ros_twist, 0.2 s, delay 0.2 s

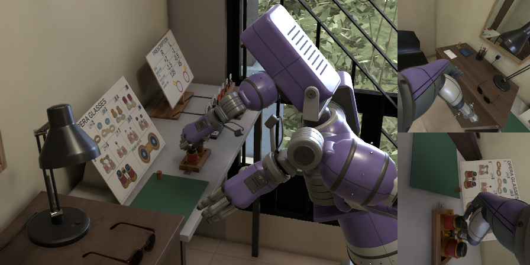R 485 -364 70, 32 -45 -83, 82 57 0, 0, tips 17 36 106, 19 57 107, 7 44 75, -10 40 66. L 296 363 382, 48 -57 -67, -62 -76 20, 96, tips 15 12 123, 21 -106 124, 4 -106 125, -13 -107 122. Base. Camera 162 1536 1169, 14 -87 -48, -99 -14 -2

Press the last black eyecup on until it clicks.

right_twist: {linear: {x: 0.000, y: 0.000, z: -0.021}, angular: {x: 0.00, y: 0.00, z: 0.00}}
right_gripper: {position: 0.000}
right_thumb: {thumb_x: 0.000, thumb_y: 0.000, thumb_z: 0.000}
right_index: {index_x: 0.000, index_y: 0.000, index_z: 0.000}
right_middle: {middle_x: 0.000, middle_y: 0.000, middle_z: 0.000}
right_ring: {ring_x: 0.000, ring_y: 0.000, ring_z: 0.000}
left_twist: {linear: {x: 0.000, y: 0.000, z: 0.000}, angular: {x: 0.00, y: 0.00, z: 0.00}}
left_gripper: {position: 0.096}
left_thumb: {thumb_x: 0.000, thumb_y: 0.000, thumb_z: 0.000}
left_index: {index_x: 0.000, index_y: 0.000, index_z: 0.000}
left_middle: {middle_x: 0.000, middle_y: 0.000, middle_z: 0.000}
left_ring: {ring_x: 0.000, ring_y: 0.000, ring_z: 0.000}
cmd_vel: {linear: {x: 0.000, y: 0.000}, angular: {z: 0.00}}
